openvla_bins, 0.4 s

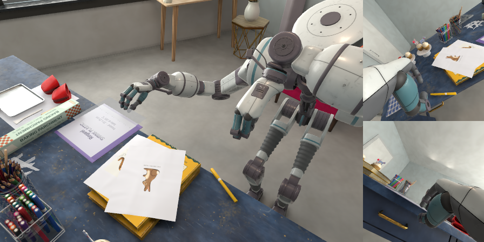R -258 -65 1227, -53 84 -13, -34 -36 -87, 18, tips 21 39 153, 30 78 154, 6 78 154. L 187 33 761, -1 76 65, 62 -51 60, 16, tips 24 -33 133, 26 -84 135, 8 -54 93. Camera 1653, 1 -76 -65

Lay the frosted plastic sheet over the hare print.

122 136 124 121 124 132 29 128 126 129 128 128 129 128 128 129 128 128 128 128 128 128 34 128 128 128 128 128 128 128 128 128
